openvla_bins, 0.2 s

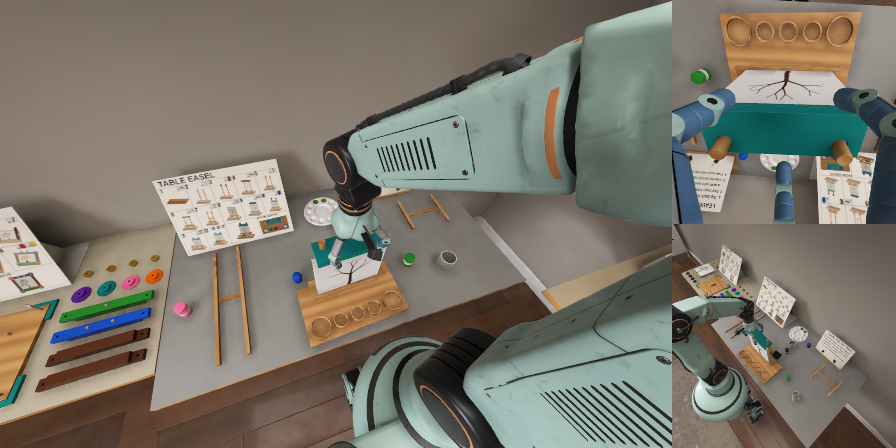R 41 52 523, 5 59 81, -98 -11 14, 96, tips 0 -56 146, 49 28 146, -49 28 147. Base. Head -17 53. Camera 1562, 0 -61 -79

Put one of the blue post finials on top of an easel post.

120 121 119 128 128 128 173 128 128 128 128 128 128 128 128 128 128 128 128 128 128
